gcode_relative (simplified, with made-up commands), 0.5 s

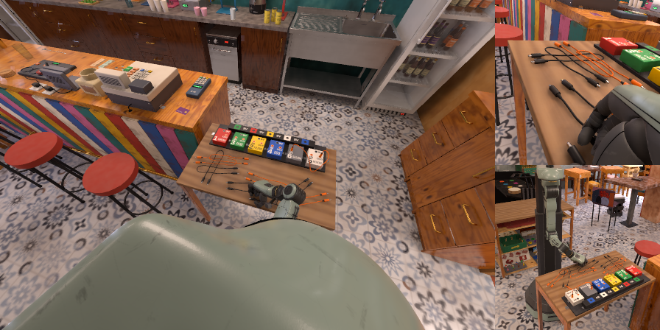R 359 215 5, -36 17 -92, 42 91 0, 14, tips 22 33 129, 23 80 130, 8 53 89, -13 49 80. Base. Head 38 57. Camera 86 43 817, 44 34 -83, 61 -79 0

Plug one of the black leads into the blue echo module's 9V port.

G91 G1 X-0.3 Y0.3 Z-5.7 A0.0 B0.0 C0.0 S14.7
